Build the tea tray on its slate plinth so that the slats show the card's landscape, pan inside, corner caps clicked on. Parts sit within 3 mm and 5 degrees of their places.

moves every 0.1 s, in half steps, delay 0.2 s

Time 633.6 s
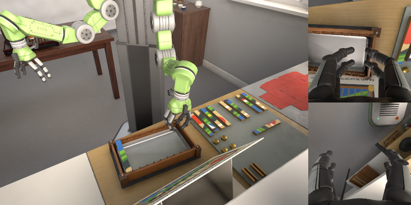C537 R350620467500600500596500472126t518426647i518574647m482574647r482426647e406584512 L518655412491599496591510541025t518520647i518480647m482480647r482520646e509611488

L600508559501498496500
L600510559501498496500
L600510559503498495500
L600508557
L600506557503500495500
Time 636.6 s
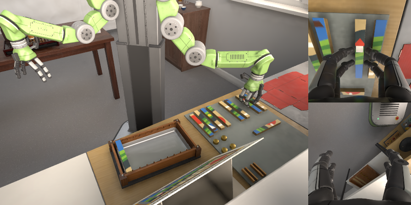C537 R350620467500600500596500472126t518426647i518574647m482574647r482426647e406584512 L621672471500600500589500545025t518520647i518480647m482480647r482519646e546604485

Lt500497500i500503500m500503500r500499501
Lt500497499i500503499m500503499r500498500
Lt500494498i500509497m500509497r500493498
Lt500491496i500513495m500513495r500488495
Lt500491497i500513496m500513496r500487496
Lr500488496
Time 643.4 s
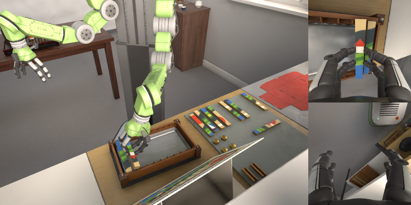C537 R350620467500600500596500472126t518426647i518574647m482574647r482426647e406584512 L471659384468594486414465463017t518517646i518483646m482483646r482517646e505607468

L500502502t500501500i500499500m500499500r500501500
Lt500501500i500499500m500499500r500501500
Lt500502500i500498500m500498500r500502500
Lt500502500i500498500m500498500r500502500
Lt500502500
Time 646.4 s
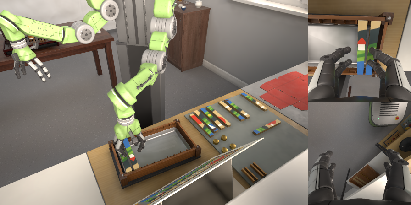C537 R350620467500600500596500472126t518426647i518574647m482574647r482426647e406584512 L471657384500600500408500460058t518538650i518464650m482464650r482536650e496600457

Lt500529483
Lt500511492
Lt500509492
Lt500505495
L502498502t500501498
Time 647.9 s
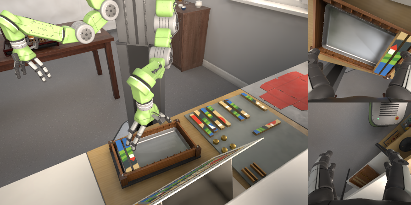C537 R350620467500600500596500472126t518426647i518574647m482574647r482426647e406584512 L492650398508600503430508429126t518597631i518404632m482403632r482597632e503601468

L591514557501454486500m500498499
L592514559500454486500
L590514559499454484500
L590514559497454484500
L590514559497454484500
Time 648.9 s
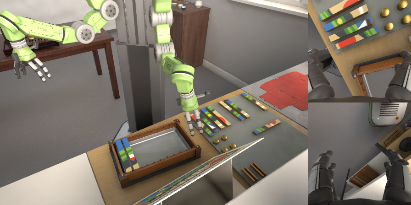C537 R350620467500600500596500472126t518426647i518574647m482574647r482426647e406584512 L540657428525596512510510401126t518597631i518403632m482402632r482596632e508606494

L574520548495464483500
L557528536496472487500
L537536524496482491500
L519538513497490494500
L507526507
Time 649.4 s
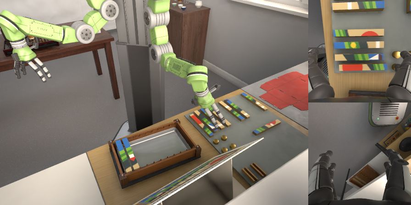C537 R350620467500600500596500472126t518426647i518574647m482574647r482426647e406584512 L560663440532593516542501409126t518597631i518403632m482402632r482596632e505609498

L503510504
hold
hold
L500512502
L498522502
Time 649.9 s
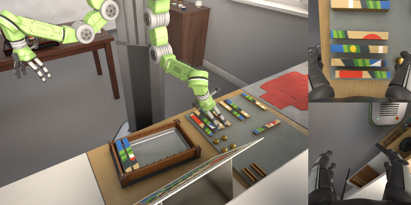C537 R350620467500600500596500472126t518426647i518574647m482574647r482426647e406584512 L561667441533593516545500411126t518597631i518403632m482402632r482596632e505610499

L500524500
L500520500
hold
hold
L500500502
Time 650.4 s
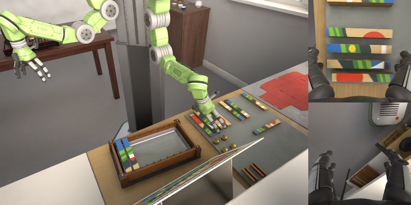C537 R350620467500600500596500472126t518426647i518574647m482574647r482426647e406584512 L561672441533593517545500411126t518597631i518403632m482402632r482596632e505610499

Lt500496504i500503502m500503502r500497502
Lt500490508i500509506m500509506r500491506
Lt500487509i500513508m500512508r500487508
Lt500493505i500511507m500511507r500490507
Lt500498501i500504503m500504502r500498501
Lt500498501i500505503m500509505r500492504
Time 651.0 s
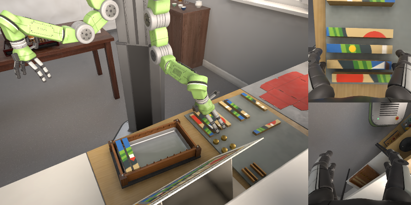C537 R350620467500600500596500472126t518426647i518574647m482574647r482426647e406584512 L561672441534593516545500411126t518588638i518410637m482409636r482590637e505611499

Lt500492503i500513505m500518508r500483507
Lt500485506i500523508m500528511r500473511
Lt500487505i500522507m500529511r500472511
Lt500506498i500490496m500506504r500495504
Lt500510496i500485494m500507504r500494504
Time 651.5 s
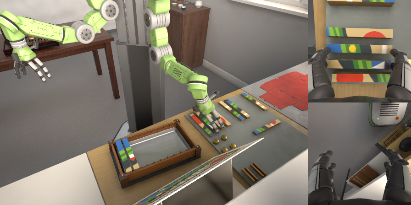C537 R350620467500600500596500472126t518426647i518574647m482574647r482426647e406584512 L561672441533593516545500411126t518578643i518426644m482411637r482588637e505610499

Lt500511496i500483493m500508505r500492505
Lt500503499i500492497m500510506r500490506
Li500500501m500511506r500489506
Li500503502m500512507r500488507
L500498502m500514507r500487506
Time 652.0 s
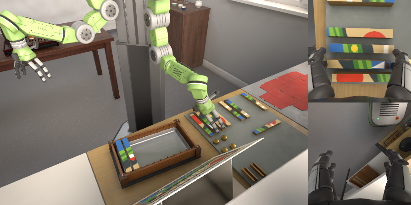C537 R350620467500600500596500472126t518426647i518574647m482574647r482426647e406584512 L561672441534593516545499411126t519585640i518413639m482410638r482589638e504610499

L502474500t500499500i500502500m500515508r500486507
L509450494m500516508r500485507
L534452474m500517508r500484507
L559472453m500518508r500483508
L576490436m500519509r500482508
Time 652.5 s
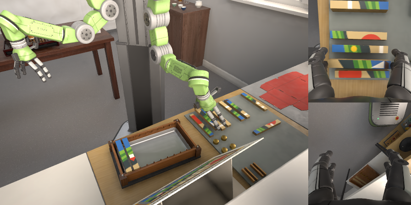C537 R350620467500600500596500472126t518426647i518574647m482574647r482426647e406584512 L562667440533593516545499410126t519583641i518417641m482411638r482589638e505610498

L585500428m500520509r500481508
L587504428m500521509r500480509
L585504430m500522509r500479509
L583502430m500523509r500478509
L579504433m500524509r500477509
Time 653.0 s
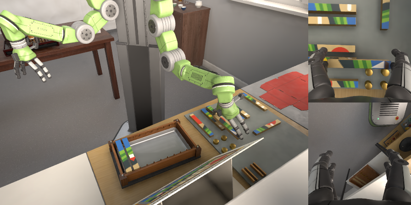C537 R350620467500600500596500472126t518426647i518574647m482574647r482426647e406584512 L581664424533593517545501411126t519583641i518416641m482411638r482588638e518609477

L565510446m500525510r500476510
L548516461m500525510r500475510
L525520479m500526510r500473510
L507520493m500527511r500472511
L498518502m500528511r500471511
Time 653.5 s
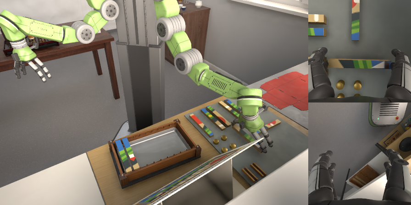C537 R350620467500600500596500472126t518426647i518574647m482574647r482426647e406584512 L601668407533593517545501411126t519583641i518416641m482412639r482589638e533602458

L498514502t500505497i500496497m500524509r500476509
L498510502t500510492i500490493m500516506r500483506
Lt500513490i500487491m500510504r500489504
Lm500508504r500491505
Lm500507504r500493504
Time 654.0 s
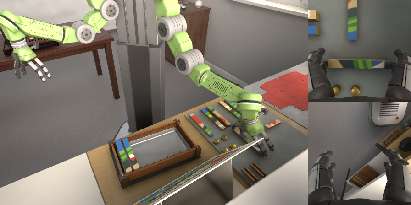C537 R350620467500600500596500472126t518426647i518574647m482574647r482426647e406584512 L601672407533593517545500411126t519590636i518410637m482411638r482588637e534602457

Li500497498m500505503r500495503
Lm500504502r500496502
Lm500502501r500498501
Lm500501500r500500501
Lm500499499r500501499
Lm500498499r500502499
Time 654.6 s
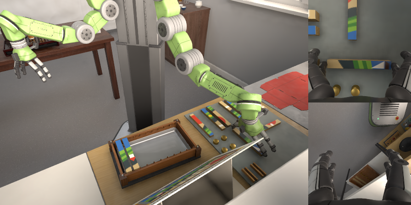C537 R350620467500600500596500472126t518426647i518574647m482574647r482426647e406584512 L601672407533593516545500411126t519597630i518404633m482410637r482590637e534602457

Lm500496498r500503498
Lm500494496r500506496
Lm500495496r500506496
Lm500496497
hold
hold
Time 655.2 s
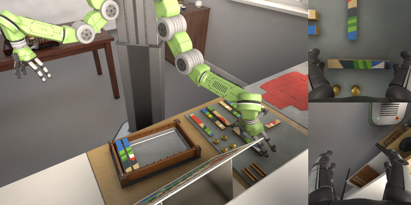C537 R350620467500600500596500472126t518426647i518574647m482574647r482426647e406584512 L601672407533593516545500411126t519597630i518404633m482405633r482595633e534602457

hold
hold
L498498502
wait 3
L500482502494500509500
L500468502489500520500
L503458504487500527500
L503456504487500529500
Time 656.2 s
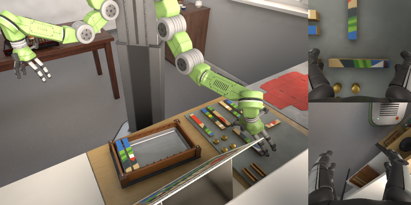C537 R350620467500600500596500472126t518426647i518574647m482574647r482426647e406584512 L601670407529595514545499411126t519597630i518404633m482403632r482597632e534602458

L503456504487500529500
L502460502487500527500
L502466502489500520500
L500476502493500516500
L499488504
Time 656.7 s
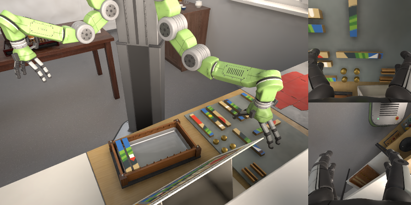C537 R350620467500600500596500472126t518426647i518574647m482574647r482426647e406584512 L601659407505600502545499410126t519597630i518404633m482403632r482597632e541598459

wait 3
Lt500499501i500499500m500500501r500499500
Lt500493506i500505504m500506505r500494505
Lt500485511i500514510m500515510r500485510
Lt500480514i500520513m500520513r500480513
Lt500483510i500518510m500517510r500482510
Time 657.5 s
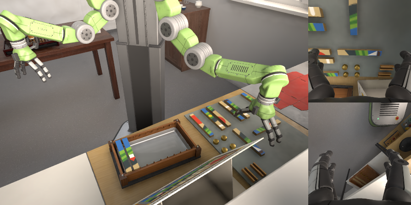C537 R350620467500600500596500472126t518426647i518574647m482574647r482426647e406584512 L601657407500600500545500410126t519595632i518404633m482404633r482596633e544596459

Lt500491506i500511506m500511506
hold
hold
hold
L498480502500502500500
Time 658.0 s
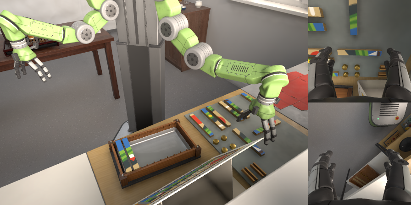C537 R350620467500600500596500472126t518426647i518574647m482574647r482426647e406584512 L601657407500600500545500410126t519574647i518425646m482425646r482575646e544596459

L498462502500508500500t500497499i500503500m500503500r500496500
L498464500500518500500t500492500i500509500m500509500r500491501
L496478501500528500500t500489500i500512500m500511500r500487500
L496488501500538500500t500490500i500511500m500511500r500488500
L494498499500544502500t500492500i500511500m500511500r500489500
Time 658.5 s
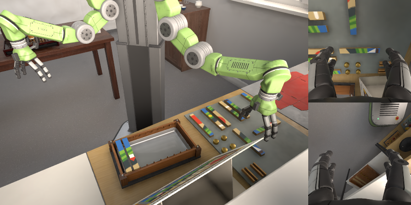C537 R350620467500600500596500472126t518426647i518574647m482574647r482426647e406584512 L601652407500600500538500408124t519570647i518430647m482430647r482570647e544595459

L494506499500548502500t500494500i500511500m500511500r500489500
L496510499500548500500t500495500i500511500m500511500r500488500
L496514501500548500500t500494500i500511500m500511500r500489500
L494514501500548500500t500493500i500511500m500511500r500489500
L494514499498548500500t500492500i500511500m500511500r500488500
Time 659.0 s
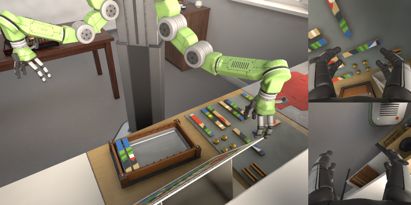C537 R350620467500600500596500472126t518426647i518574647m482574647r482426647e406584512 L600652406500600500499500400092t519557647i518448647m482448647r482551647e544594458

L494516499498550498500t500491500i500512500m500511500r500488500
L494516501500548498500t500491500i500512500m500512500r500488500
L496514501500548500500t500491500i500512500m500512500r500488500
L496514499500548500500t500491500i500512500m500513500r500488500
L496516499500548500500t500488500i500511500m500512500r500494500
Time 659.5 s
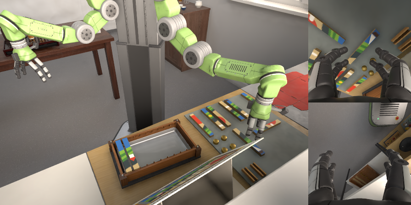C537 R350620467500600500596500472126t518426647i518574647m482574647r482426647e406584512 L598657405500600500455500411063t519544647i518465647m482464647r482533647e543594459

L494518501500546500500t500488500i500506500m500506500r500494500
L496518501498542500500t500487500i500504500m500504500
L496520501498536500500t500497499i500505499m500505499r500495499
L496518501500532500500t500493497i500513496m500513496r500487496
L496520501500524498500t500498500i500501500m500501500r500499500
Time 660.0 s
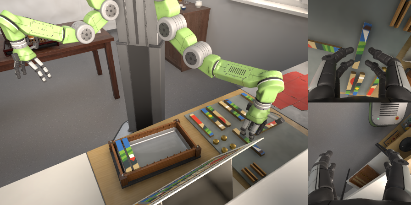C537 R350620467500600500596500472126t518426647i518574647m482574647r482426647e406584512 L597662405500600500421500439032t519527647i518478647m482478647r482522647e542594458

L498520500500516498500t500492499i500506498m500506498r500493498
L498512500500508500500t500501501i500494502m500494502r500506502
L498502500498504500500t500499500i500495501m500495501
L498496502
hold
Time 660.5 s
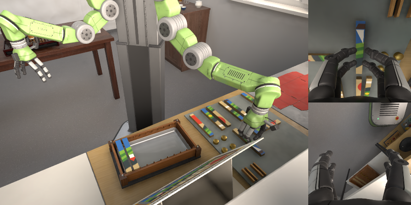C537 R350620467500600500596500472126t518426647i518574647m482574647r482426647e406584512 L597667404500600501411500455018t519519646i518485645m482485645r482514645e542595458

hold
hold
hold
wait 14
L500510502
L500520502
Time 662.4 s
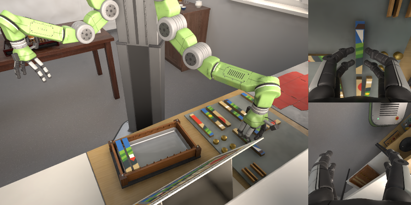C537 R350620467500600500596500472126t518426647i518574647m482574647r482426647e406584512 L597667404500600500410500456024t519520646i518480646m482480647r482520647e542595458

L500522502
L498518502
L498510502
hold
hold
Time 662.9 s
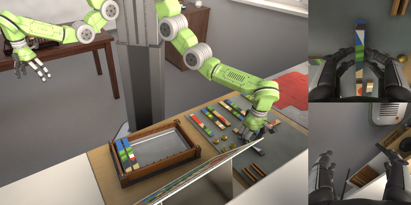C537 R350620467500600500596500472126t518426647i518574647m482574647r482426647e406584512 L597671404500600500410500456024t519520646i518480646m482480647r482520647e543596458

Lt500499501i500503500m500503500r500497500
Lt500496501i500504500m500504500r500496500
Lt500499500i500502499m500502499r500497499
Lt500496498i500507497m500507497r500493497
Lt500493497i500511496m500512496r500488496
Lt500492497i500512496m500513496r500487495
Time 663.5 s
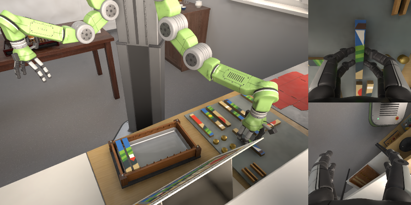C537 R350620467500600500596500472126t518426647i518574647m482574647r482426647e406584512 L597672405500600500410500456020t519518647i518482647m482482647r482518647e543596458

hold
hold
L498470502500498500500
L490442502500492500500
L463442496498474502500
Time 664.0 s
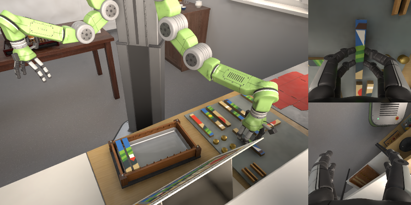C537 R350620467500600500596500472126t518426647i518574647m482574647r482426647e406584512 L597672405500600500410500456017t519517646i518484645m482483646r482517646e543596458

L433458492499452506500
L413472489499436508500
L404480487500430510500
L400486487502428512500
L400486487502426512500
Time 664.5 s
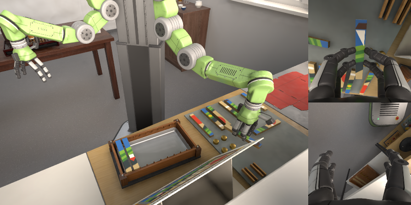C537 R350620467500600500596500472126t518426647i518574647m482574647r482426647e406584512 L585660403498600498429497430017t519517646i518484645m482483646r482517646e535598461

L400486487502426512500
L400486487504426511500
L400486487504426513500
L400486487504428513500
L402486487506428513500
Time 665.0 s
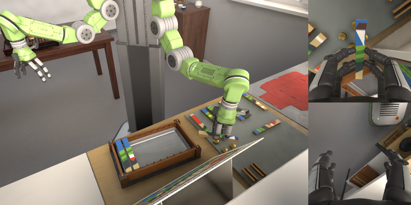C537 R350620467500600500596500472126t518426647i518574647m482574647r482426647e406584512 L559657399491599496489495401017t519517646i518484645m482483646r482517646e524602467

L402486487509428515500
L402486487509428515500
L402486487509428515500
L404486487509428515500
L402486487511430516500
